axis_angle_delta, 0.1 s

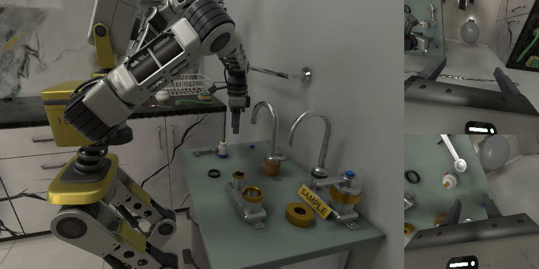R 435 14 94, 0 0 -100, 19 98 0, 50. L 406 268 387, 0 0 -100, 0 100 0, 110. Base. Camera 212 -699 379, 13 91 -39, 99 -15 -1

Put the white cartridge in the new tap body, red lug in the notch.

right position: 0.0 0.0 0.0
left position: 0.0 0.0 0.0
base: 0.0 0.0 0.0
